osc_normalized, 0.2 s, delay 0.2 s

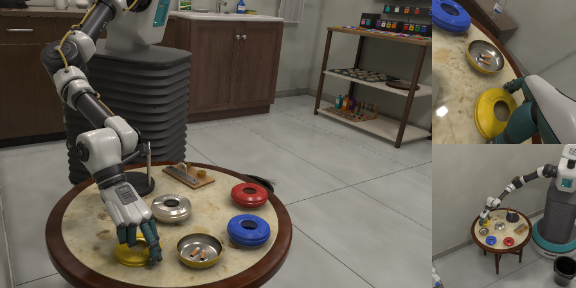R 423 -681 521, 2 -1 -100, 92 -38 2, 96, tips 15 -13 123, 24 106 124, 6 106 126, -10 40 64, -22 39 58. Base. Camera 769 -1250 1030, -29 88 -38, 94 34 6

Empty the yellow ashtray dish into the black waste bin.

[0.166, 0.064, 0.067, 0.000, 0.000, 0.000, -1.00, 0.000, 0.000, 0.000, 0.000, 0.000, 0.000, 0.000, 0.000, 0.000, 0.000, 0.000, 0.000, 0.000, 0.000, 0.000, 0.000, 0.000, 0.000]
